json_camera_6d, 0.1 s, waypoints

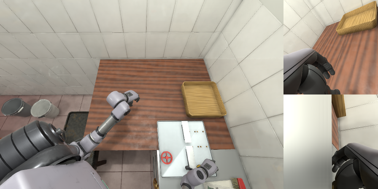R 475 516 768, 56 65 51, 62 -74 27, 41, tips 14 19 124, 23 76 126, 5 74 125, -11 40 66, -27 37 60. L -55 58 780, 0 46 89, -68 65 -33, 33, tips 15 -23 124, 23 -71 126, 5 -71 126, -11 -40 66, -27 -37 59. Base. Head 43 63. Camera 939, 0 -45 -89
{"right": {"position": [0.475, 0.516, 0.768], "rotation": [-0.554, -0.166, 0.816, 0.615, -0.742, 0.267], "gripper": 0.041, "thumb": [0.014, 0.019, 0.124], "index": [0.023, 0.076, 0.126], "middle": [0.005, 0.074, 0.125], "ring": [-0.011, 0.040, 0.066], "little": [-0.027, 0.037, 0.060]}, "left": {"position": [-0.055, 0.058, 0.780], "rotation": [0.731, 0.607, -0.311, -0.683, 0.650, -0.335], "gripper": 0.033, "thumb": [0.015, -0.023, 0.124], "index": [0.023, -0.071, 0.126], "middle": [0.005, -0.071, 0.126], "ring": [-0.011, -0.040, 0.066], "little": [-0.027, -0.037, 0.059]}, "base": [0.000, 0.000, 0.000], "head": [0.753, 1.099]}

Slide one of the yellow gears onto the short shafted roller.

{"right": {"position": [0.475, 0.517, 0.768], "rotation": [-0.560, -0.169, 0.811, 0.616, -0.739, 0.272], "gripper": 0.021, "thumb": [0.017, 0.047, 0.117], "index": [0.022, 0.061, 0.123], "middle": [0.005, 0.060, 0.121], "ring": [-0.011, 0.040, 0.063], "little": [-0.027, 0.037, 0.057]}, "left": {"position": [-0.055, 0.057, 0.781], "rotation": [0.727, 0.610, -0.316, -0.687, 0.647, -0.331], "gripper": 0.033, "thumb": [0.015, -0.023, 0.124], "index": [0.023, -0.071, 0.126], "middle": [0.005, -0.071, 0.125], "ring": [-0.012, -0.041, 0.065], "little": [-0.027, -0.038, 0.059]}, "base": [0.000, 0.000, 0.000], "head": [0.753, 1.099]}
